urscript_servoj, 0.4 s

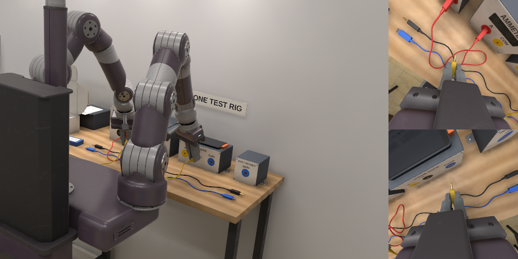R joints -18 19 14 110 -29 22 60, 478 -94 77, 34 -8 -94, -27 -96 -2, 11. L joints -10 9 18 122 -39 18 76, 425 169 77, 31 14 -94, 50 -86 4, 11. Torso joints 645. Base. Camera -783 -817 657, 82 48 -31, 53 -84 9
servoj([-0.3186, 0.3351, 0.2412, 1.9193, -0.5147, 0.3790, 1.0459]) # right
rq_move(225) # right
servoj([-0.1745, 0.1574, 0.3145, 2.1238, -0.6763, 0.3190, 1.3308]) # left
rq_move(225) # left
set_torso([0.645])
set_base([0.000, 0.000, 0.0000])

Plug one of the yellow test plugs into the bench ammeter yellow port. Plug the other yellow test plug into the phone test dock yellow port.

servoj([-0.3389, 0.3871, 0.1974, 1.8909, -0.4092, 0.3510, 0.7789]) # right
rq_move(255) # right
servoj([-0.1028, 0.3221, 0.1489, 2.0948, -0.4100, 0.2444, 0.6991]) # left
rq_move(254) # left
